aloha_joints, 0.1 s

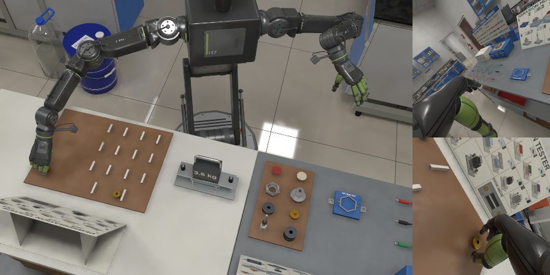R joints 59 81 -75 49 103 -35 -36, 430 -752 32, -3 -28 -96, 99 -12 0, 28, tips 15 17 124, 15 76 126, 6 44 74, -10 40 66, -22 39 59. L joints 12 84 16 133 55 -95 63, 399 419 271, 22 13 -97, -83 -49 -26, 96, tips 15 12 123, 21 -106 124, 4 -106 125, -13 -107 122, -28 -104 102. Torso joints 423. Base. Camera 1348 -259 1510, -55 9 -83, 13 99 2
[0.208, 1.462, 0.277, 2.329, 0.960, -1.665, 1.104, 1.00, 0.015, 0.012, 0.123, 0.021, -0.106, 0.124, 0.004, -0.106, 0.125, -0.013, -0.107, 0.122, -0.028, -0.104, 0.102, 1.029, 1.406, -1.313, 0.858, 1.805, -0.616, -0.623, 0.29, 0.015, 0.017, 0.124, 0.015, 0.076, 0.126, 0.006, 0.044, 0.074, -0.010, 0.040, 0.066, -0.022, 0.039, 0.059, 0.423, 0.000, 0.000, 0.000]

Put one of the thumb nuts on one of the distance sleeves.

[0.208, 1.462, 0.278, 2.329, 0.959, -1.665, 1.104, 1.00, 0.015, 0.012, 0.123, 0.021, -0.106, 0.124, 0.004, -0.106, 0.125, -0.013, -0.107, 0.122, -0.028, -0.104, 0.102, 1.011, 1.394, -1.312, 0.843, 1.824, -0.600, -0.637, 0.29, 0.014, 0.017, 0.124, 0.015, 0.076, 0.126, 0.006, 0.044, 0.074, -0.010, 0.040, 0.066, -0.021, 0.039, 0.059, 0.423, 0.000, 0.000, 0.000]
